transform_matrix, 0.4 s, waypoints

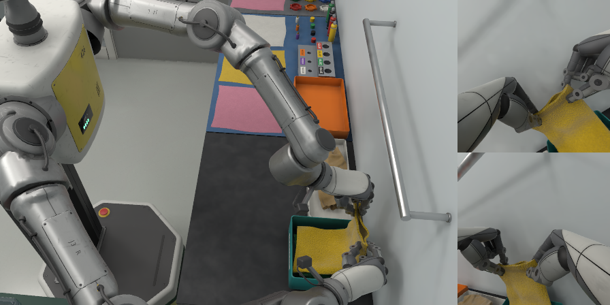R 787 -259 186, 20 84 -50, 94 -3 33, 0, tips 17 42 134, 18 59 135, 7 48 68, -11 46 61. L 786 -172 193, 35 5 -94, -94 -1 -35, 0, tips 17 -39 135, 18 -56 136, 7 -49 68, -11 -47 60. Base. Camera 525 -720 1036, -5 64 -77, 100 7 0
right matrix: -0.268 0.942 0.200 0.787 0.537 -0.026 0.843 -0.259 0.800 0.334 -0.499 0.186; gripper: 0.000; thumb: 0.017 0.042 0.134; index: 0.018 0.059 0.135; middle: 0.007 0.048 0.068; ring: -0.011 0.046 0.061
left matrix: 0.021 -0.938 0.347 0.786 -0.999 -0.005 0.045 -0.172 -0.041 -0.348 -0.937 0.193; gripper: 0.000; thumb: 0.017 -0.039 0.135; index: 0.018 -0.056 0.136; middle: 0.007 -0.049 0.068; ring: -0.011 -0.047 0.060
base: 0.000 0.000 0.000

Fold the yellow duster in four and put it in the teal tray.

right matrix: -0.284 0.928 0.240 0.773 0.559 -0.043 0.828 -0.260 0.779 0.370 -0.507 0.164; thumb: 0.018 0.057 0.128; index: 0.020 0.043 0.129; ring: -0.011 0.046 0.060
left matrix: -0.002 -0.922 0.386 0.775 -1.000 0.010 0.021 -0.172 -0.024 -0.386 -0.922 0.170; thumb: 0.018 -0.059 0.128; index: 0.021 -0.037 0.128; ring: -0.011 -0.046 0.061
